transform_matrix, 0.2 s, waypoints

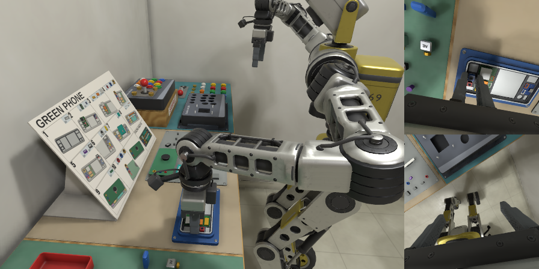R 299 -165 271, 0 0 -100, 0 -100 0, 110. L 287 494 27, 0 0 -100, 30 -95 0, 18. Base. Camera 118 894 496, 32 -82 -47, -93 -37 2
right matrix: 1.000 0.000 0.000 0.299 0.000 -1.000 0.001 -0.165 0.000 -0.001 -1.000 0.271; gripper: 0.110
left matrix: 0.953 0.302 0.000 0.287 0.302 -0.953 0.003 0.494 0.001 -0.002 -1.000 0.027; gripper: 0.018
base: 0.000 0.000 0.000

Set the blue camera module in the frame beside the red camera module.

left matrix: 0.953 0.303 0.000 0.287 0.303 -0.953 0.001 0.494 0.000 -0.001 -1.000 0.028; gripper: 0.027
